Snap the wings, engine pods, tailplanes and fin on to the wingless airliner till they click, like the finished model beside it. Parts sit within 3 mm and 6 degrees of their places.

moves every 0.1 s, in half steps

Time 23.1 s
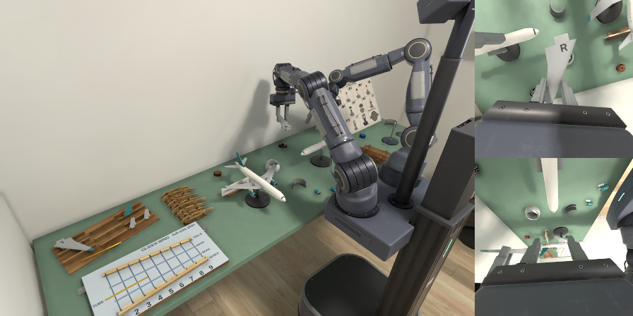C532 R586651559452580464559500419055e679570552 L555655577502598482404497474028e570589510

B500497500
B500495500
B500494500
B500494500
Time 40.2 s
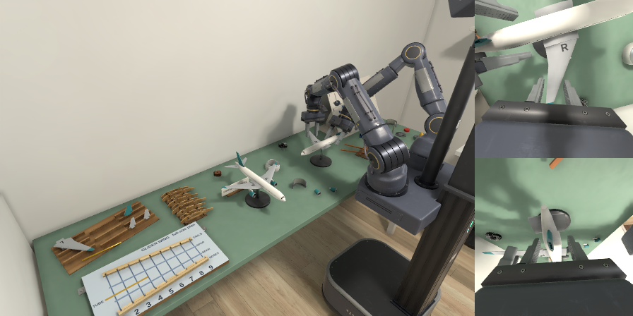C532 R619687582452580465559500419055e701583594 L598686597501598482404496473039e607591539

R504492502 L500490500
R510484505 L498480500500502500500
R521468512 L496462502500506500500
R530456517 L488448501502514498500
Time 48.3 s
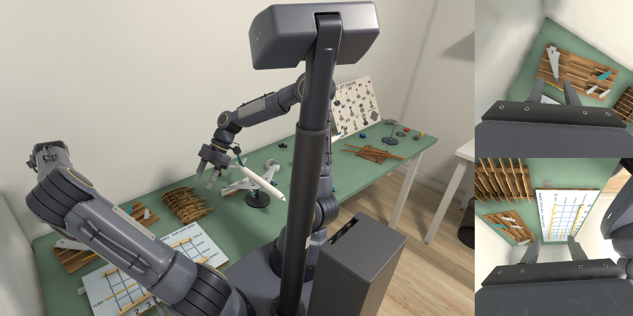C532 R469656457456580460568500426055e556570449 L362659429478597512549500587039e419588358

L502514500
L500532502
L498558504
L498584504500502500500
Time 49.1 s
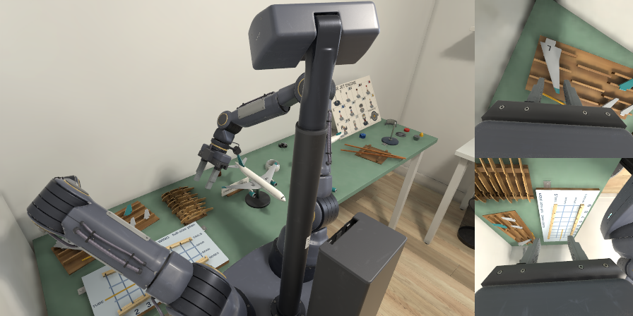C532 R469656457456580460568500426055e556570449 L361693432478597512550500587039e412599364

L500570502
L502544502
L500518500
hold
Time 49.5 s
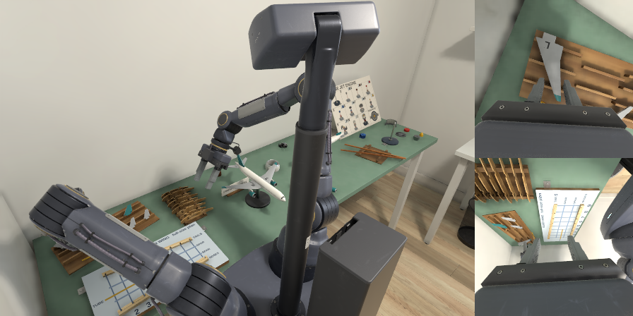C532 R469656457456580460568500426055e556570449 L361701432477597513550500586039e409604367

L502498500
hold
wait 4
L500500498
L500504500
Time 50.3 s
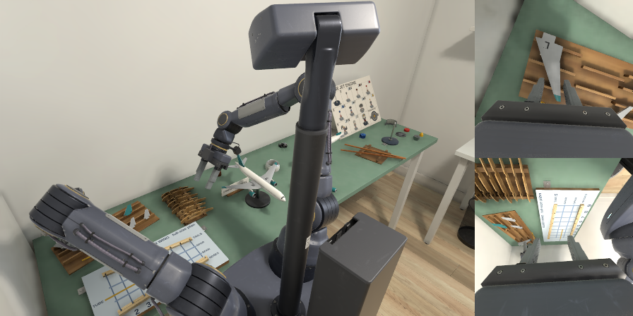C532 R469656457456580460568500426055e556570449 L361701432477597513550500586039e409604367

L500508500500502498500
L500510500
L500510500500500500500
L500510502
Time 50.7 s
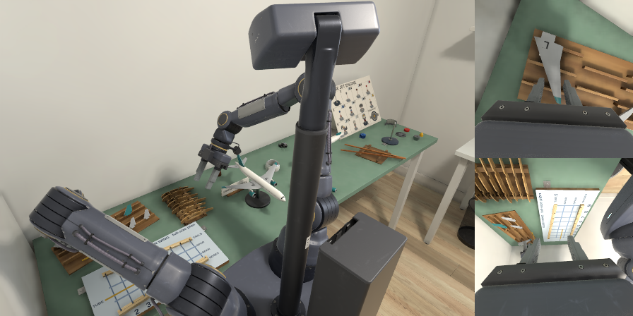C532 R469656457456580460568500426055e556570449 L360704432478597513551500586039e408606367

L500508502
L498508500
L498508500
L500508500
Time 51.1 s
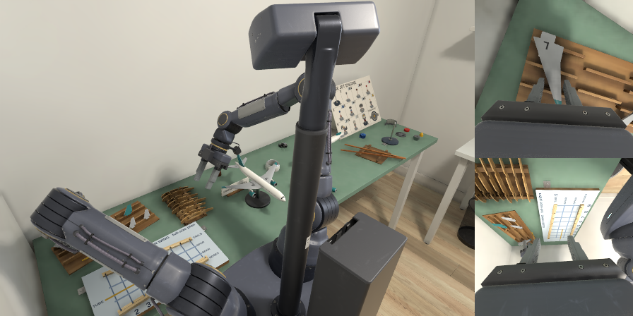C532 R469656457456580460568500426055e556570449 L360706433478597513551500586039e408607368

L500506500
hold
L502500498
hold
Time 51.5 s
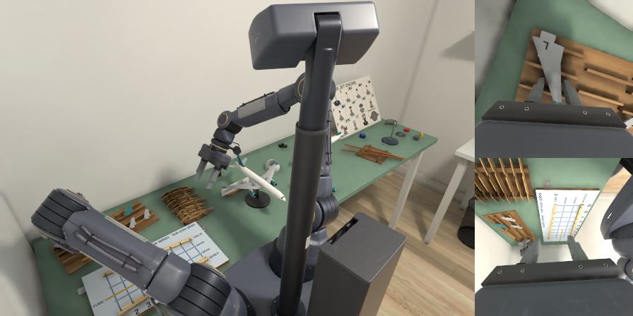C532 R469656457456580460568500426055e556570449 L360707433478597513551500586039e408608369

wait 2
L500498500500500500484
hold
L502498498
hold
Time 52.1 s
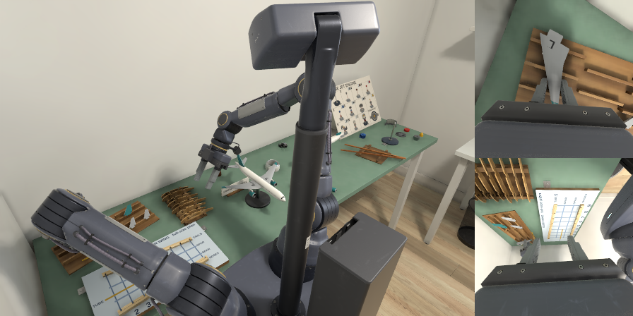C532 R469656457456580460568500426055e556570449 L359707433478597513551500586028e408608369

hold
hold
R499498506 L502494500500500500495
R494498518500496500500 L502486500
R484500535500492500500 L502474500
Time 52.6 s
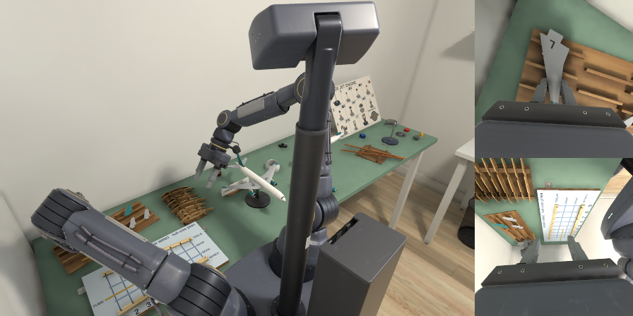C532 R468656458456580459568500427055e555571450 L360706433478597513551500586027e408608369

R474500556500488500500 L506462501
R462500577500486500500 L516448502
R452500594500482502500 L532436503498498498500
R452500594498482502500 L554430505498496496500
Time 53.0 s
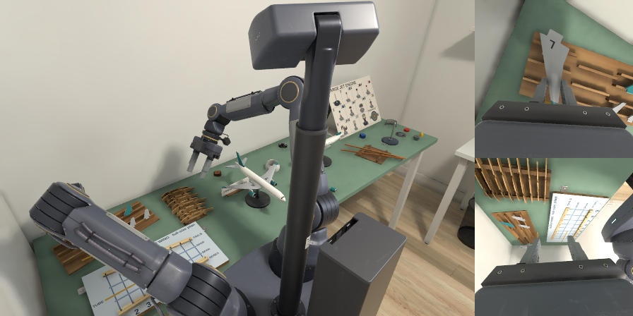C532 R460656474461580454576500435055e544578460 L363696433478597513550500586027e411601367

R457500584498484502500 L576426508496494496500
R467498565500488502500 L591424511496494496500
R478498544502492502500 L601422512496494496500
R487498525502496502500 L605426512497492494500
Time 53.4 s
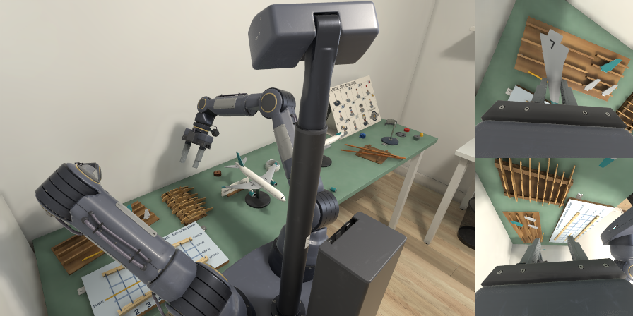C532 R453656488465579450582500442055e532589469 L381680436481598510547500588027e420589365

R495498508500498500500 L605430512497492494500
L605436516496492496500
R500498498 L608446521496492496500
L616460526498492498500
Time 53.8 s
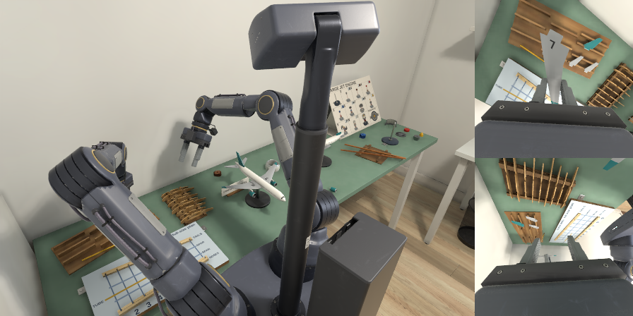C532 R452656490466579449582500443055e531591470 L403667439484598507541501591027e430580364

L620474530498492498500
L619482532498490500500
L621488534498490500500
L619490534500490500500
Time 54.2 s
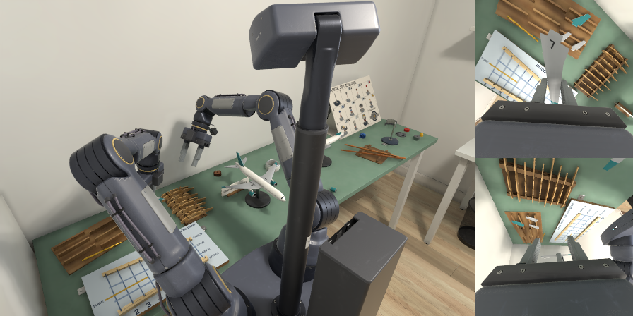C532 R452656490466579450582500443055e531591470 L428663446483598504535502594027e438577370

L623490536500490500500
L619490534500490502500
L619490534500490500500
L615490532500492500500
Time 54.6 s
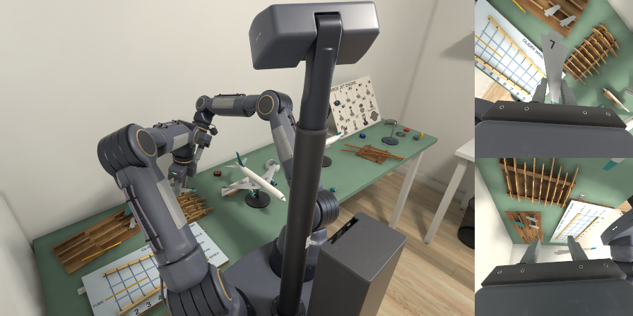C532 R452656490466579450582500443055e531591470 L454661454482598503528502596027e447576381

L602490528500494500500
L578492522500494500500
L555494515
L529498507500498500500
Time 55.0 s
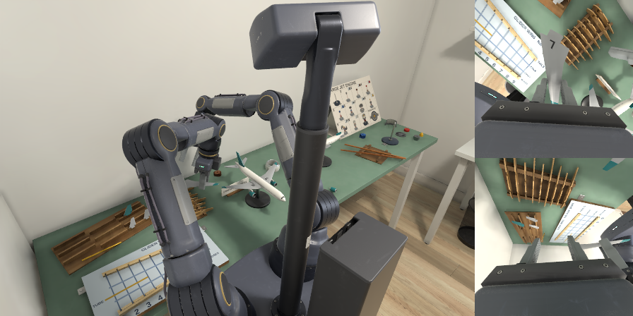C532 R452656490465579450582500443055e531591470 L471659459482598501524503597027e455578388

hold
hold
hold
L500498498
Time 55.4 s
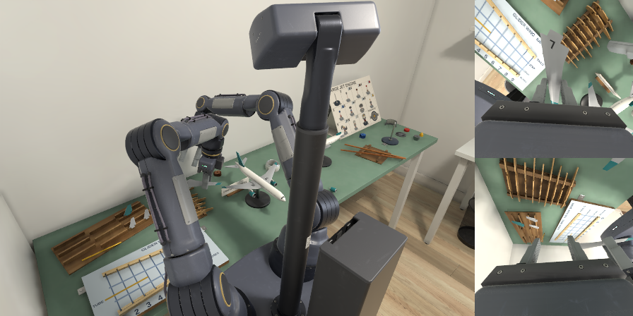C532 R452656490465579450582500443055e531591470 L473659460482598501523503597027e456578389

hold
R498498496
hold
hold
R500498496
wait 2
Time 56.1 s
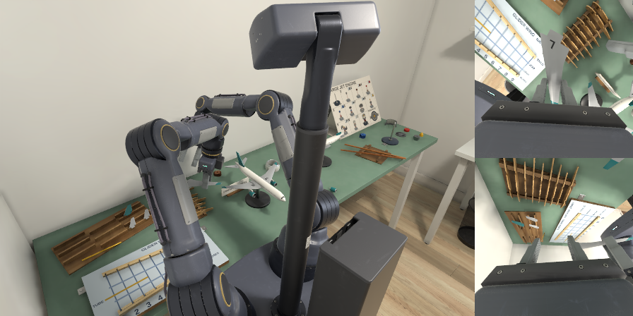C532 R452656490465579450582500443055e531591470 L473659460482598501523503597027e456578389

B500496499
B500490497
B500481494
B500474491
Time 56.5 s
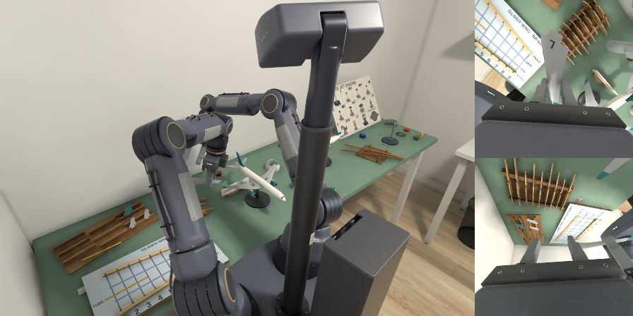C532 R457656494465579450582500442055e535591473 L478659464482598502524503597027e459578392

B499467489
B499460487
B499453485
B499449484
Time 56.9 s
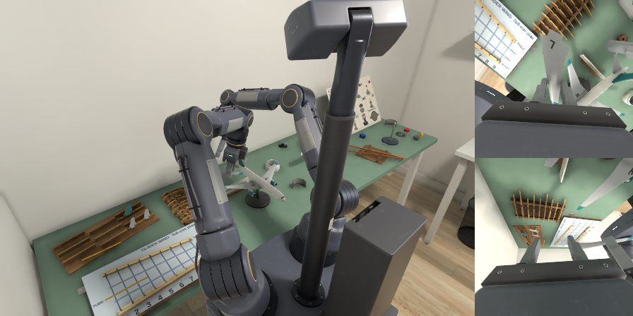C532 R476656508463579452579500439055e551591483 L495659477482598502528503596027e473578405

B499442482
B498437480
B498434479
B498432478
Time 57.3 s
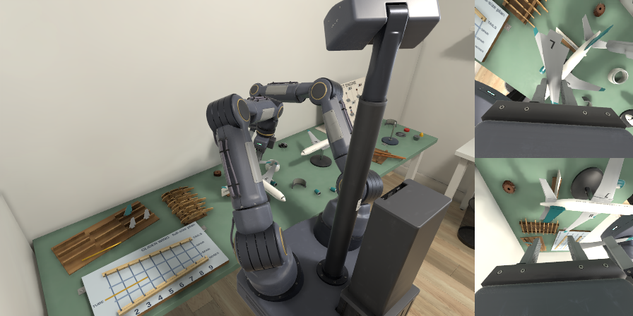C532 R506656528460579454575500434055e578591498 L523659496482598503534503594027e496578425

B498429477
B498428476
B498425476
B498426476
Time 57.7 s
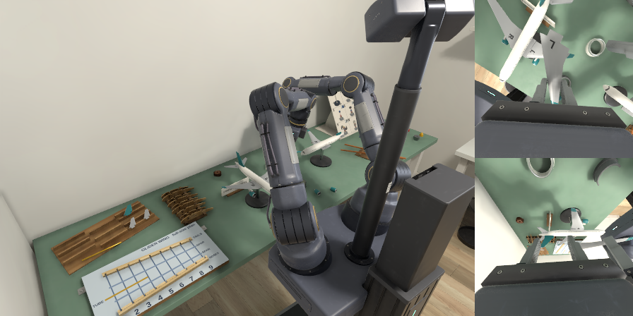C532 R542656549457579457571500429055e611591513 L557659516482598505540503591027e524578447

B498428477
B498430477
B498433478
B498437480
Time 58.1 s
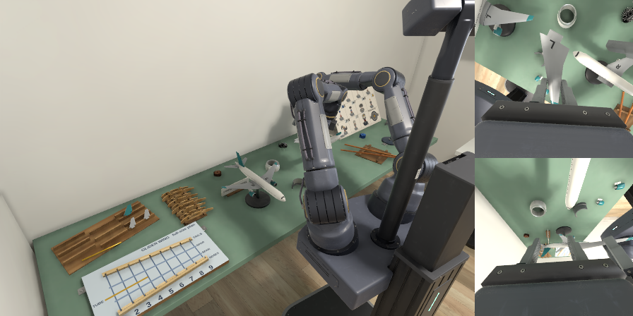C532 R577656566454579460566500425055e644591526 L590659532483598506547503588027e552578465

B498438481
B499444482
B499451484
B499456485
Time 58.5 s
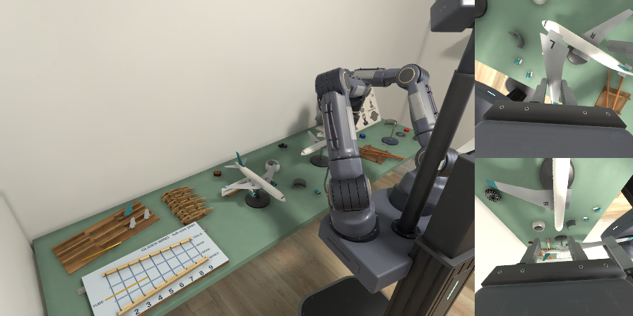C532 R605656578452579462562500421055e672591535 L616659543483598507551503586027e577578479

B499462488
B500469490
B500477493
B500484495
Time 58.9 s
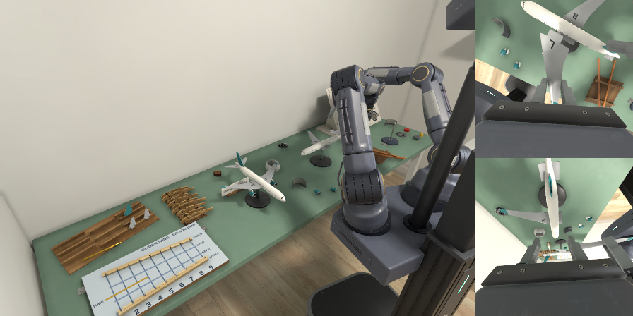C532 R620656583451579463560500420055e687591539 L630659548483598507553503585027e591578486

B500492497
hold
hold
hold
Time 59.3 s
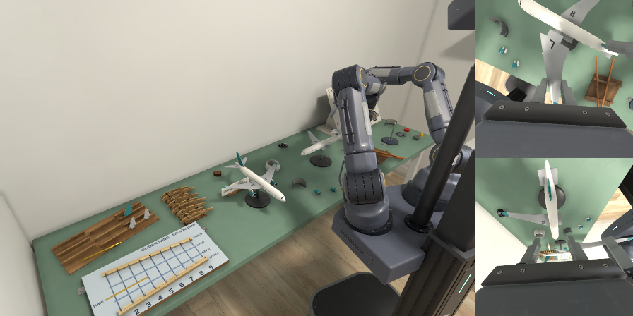C532 R621656584451579464559500420055e690591540 L631659549483598507554503584027e593578487

hold
R500500498 L500500498
R500510498 L500510498
R500526498 L500524498
